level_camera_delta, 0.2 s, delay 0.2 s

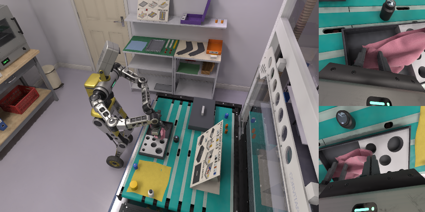R -48 1280 922, 13 99 -4, -25 0 -97, 2. L -33 1342 1067, 54 74 -40, -60 1 -80, 34. Base. Camera 1370, -3 71 70, 100 4 0

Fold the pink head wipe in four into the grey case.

R500500500500500500498 L499504501500500501480 B500500500
